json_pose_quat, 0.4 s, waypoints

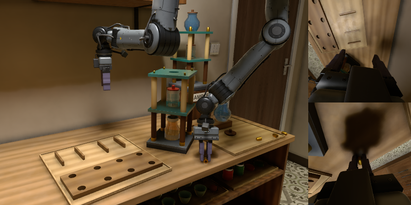R 32 67 816, -21 14 -97, -56 -83 0, 17. L 387 333 1073, 0 0 -100, 96 -28 0, 85. Base. Camera -615 717 1292, 81 -51 -27, -53 -85 1
{"right": {"position": [0.032, 0.067, 0.816], "rotation": [0.038, -0.948, 0.289, 0.124], "gripper": 0.017}, "left": {"position": [0.387, 0.333, 1.073], "rotation": [0.002, -0.800, -0.600, 0.000], "gripper": 0.085}, "base": [0.000, 0.000, 0.000]}

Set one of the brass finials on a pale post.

{"right": {"position": [0.033, 0.070, 0.936], "rotation": [0.150, -0.974, 0.134, 0.107], "gripper": 0.000}}
